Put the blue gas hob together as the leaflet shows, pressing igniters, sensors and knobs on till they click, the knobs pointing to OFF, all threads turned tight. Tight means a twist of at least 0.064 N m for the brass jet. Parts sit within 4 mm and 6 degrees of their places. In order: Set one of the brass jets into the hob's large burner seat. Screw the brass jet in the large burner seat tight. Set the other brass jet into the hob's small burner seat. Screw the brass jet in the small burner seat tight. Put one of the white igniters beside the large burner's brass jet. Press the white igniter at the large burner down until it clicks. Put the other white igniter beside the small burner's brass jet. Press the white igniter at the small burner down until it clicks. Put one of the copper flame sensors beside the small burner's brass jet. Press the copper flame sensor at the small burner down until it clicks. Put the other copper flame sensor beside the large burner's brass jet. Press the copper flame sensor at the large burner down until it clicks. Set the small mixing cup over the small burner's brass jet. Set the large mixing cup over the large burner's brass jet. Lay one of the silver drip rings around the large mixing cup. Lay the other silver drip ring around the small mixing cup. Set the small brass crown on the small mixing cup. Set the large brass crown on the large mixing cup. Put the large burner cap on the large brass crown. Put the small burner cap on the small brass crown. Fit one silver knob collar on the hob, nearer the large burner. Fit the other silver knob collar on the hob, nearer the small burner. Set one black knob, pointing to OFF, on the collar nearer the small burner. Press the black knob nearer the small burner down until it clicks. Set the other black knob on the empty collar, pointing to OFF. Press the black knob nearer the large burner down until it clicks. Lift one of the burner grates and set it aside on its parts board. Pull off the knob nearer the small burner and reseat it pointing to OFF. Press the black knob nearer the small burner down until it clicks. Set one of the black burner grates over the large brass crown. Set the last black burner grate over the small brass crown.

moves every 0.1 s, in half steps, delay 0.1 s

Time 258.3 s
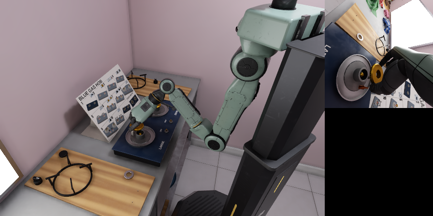C537 R474677456462588529438499422043t520514649i520597650m508554576r486551567e571677433

hold
hold
R503514496499500498500
R506526494496500497500
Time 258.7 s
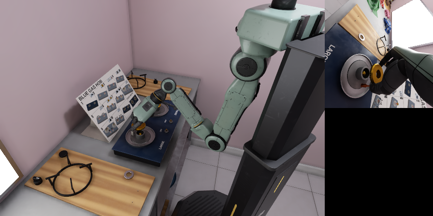C537 R475678457463588529438500422043t520514649i520597650m508554576r486551567e572677432

R508530494
R507526496497500499500
R502522499
R498516501
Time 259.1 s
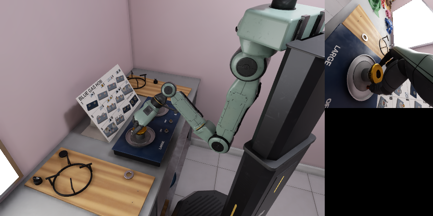C537 R476684456464589527438499422043t520514649i520597650m508554576r486551567e575677430

R499508498
R502502495
R503502494
R504502495
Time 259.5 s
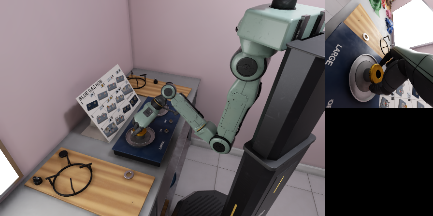C537 R476686456464589527438499422043t520514649i520597650m508554576r486551567e576677430

R504502500
R504500503
R500500504
R498500505
